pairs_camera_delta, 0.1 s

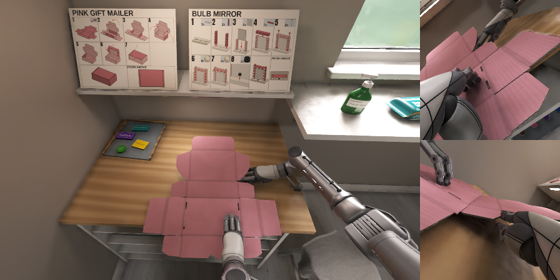R 191 215 858, -41 64 65, -91 -32 -26, 38, tips 30 105 101, 29 153 107, 5 165 111, -19 157 105. L 88 391 680, 1 54 84, -3 84 -54, 104, tips 6 39 114, 25 -144 110, 6 -146 109, -11 -143 108. Base. Head 2 45. Camera 1492, 0 -71 -70

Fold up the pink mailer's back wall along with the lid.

R: position x=+6 y=-16 z=-35 rotation rx=+0.2 ry=+5.0 rz=-5.3 grip=+1 thumb thumb_x=+0 thumb_y=+0 thumb_z=+0 index index_x=+0 index_y=+3 index_z=-3 middle middle_x=+0 middle_y=+1 middle_z=-1 ring ring_x=+0 ring_y=+0 ring_z=+0 | L: position x=-1 y=+7 z=+5 rotation rx=-3.3 ry=+0.0 rz=+0.4 thumb thumb_x=+0 thumb_y=+0 thumb_z=+0 index index_x=+0 index_y=+6 index_z=+4 middle middle_x=+2 middle_y=+9 middle_z=+8 ring ring_x=+0 ring_y=+0 ring_z=+0 | base forward=+0 left=+0 turn_left=+0.0
